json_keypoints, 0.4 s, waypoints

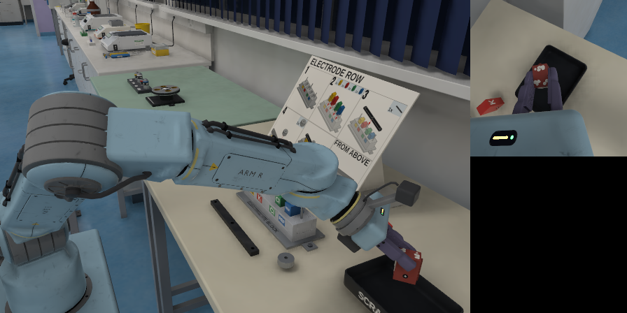R 575 -414 96, 54 -61 -58, -74 -67 0, 21. Base. Camera 153 -728 484, 38 82 -43, 91 -42 -1
{"arm": {"points": [510.1, -341.7, 165.8, 590.5, -400.9, 96.2, 560.3, -428.0, 96.3]}, "base": [0.0, 0.0, 0.000]}

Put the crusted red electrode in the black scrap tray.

{"arm": {"points": [510.0, -340.9, 160.9, 583.0, -406.7, 91.4, 567.9, -420.3, 91.3]}, "base": [0.0, -0.2, 0.000]}
